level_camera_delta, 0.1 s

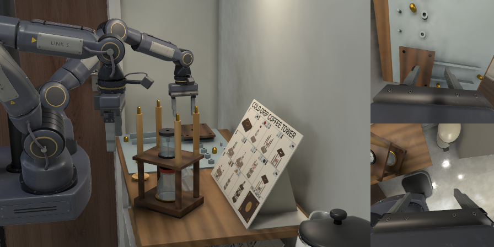R -178 418 1287, 0 100 0, -1 0 -100, 110. L -11 582 2117, 1 100 -2, -97 0 -26, 64. Base. Camera 712, 0 28 96, 100 1 0

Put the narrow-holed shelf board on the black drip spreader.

R500500500 L510532538502506500500
